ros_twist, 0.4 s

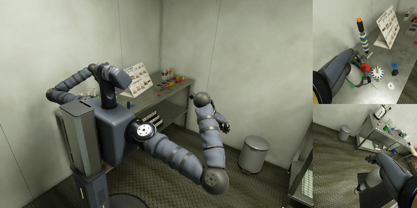R 330 -430 1084, 0 0 -100, 87 -50 0, 96, tips 15 -12 123, 21 106 124, 4 106 125, -13 107 122, -28 104 102. L 422 513 1063, 37 -20 -91, -47 -88 0, 15, tips 17 -26 107, 17 -67 108, 6 -45 63, -10 -43 55, -22 -42 51. Base. Camera -431 -663 1613, 70 54 -46, 62 -78 2

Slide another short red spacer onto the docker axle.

right_twist: {linear: {x: 0.000, y: 0.000, z: 0.000}, angular: {x: 0.00, y: 0.00, z: 0.00}}
right_gripper: {position: 0.096}
right_thumb: {thumb_x: 0.000, thumb_y: 0.000, thumb_z: 0.000}
right_index: {index_x: 0.000, index_y: 0.000, index_z: 0.000}
right_middle: {middle_x: 0.000, middle_y: 0.000, middle_z: 0.000}
right_ring: {ring_x: 0.000, ring_y: 0.000, ring_z: 0.000}
right_little: {little_x: 0.000, little_y: 0.000, little_z: 0.000}
left_twist: {linear: {x: 0.015, y: -0.025, z: 0.017}, angular: {x: 0.00, y: 0.00, z: -0.02}}
left_gripper: {position: 0.000}
left_thumb: {thumb_x: 0.000, thumb_y: 0.000, thumb_z: 0.000}
left_index: {index_x: 0.000, index_y: 0.000, index_z: 0.000}
left_middle: {middle_x: 0.000, middle_y: 0.000, middle_z: 0.000}
left_ring: {ring_x: 0.000, ring_y: 0.000, ring_z: 0.000}
left_little: {little_x: 0.000, little_y: 0.000, little_z: 0.000}
cmd_vel: {linear: {x: 0.000, y: 0.000}, angular: {z: 0.000}}
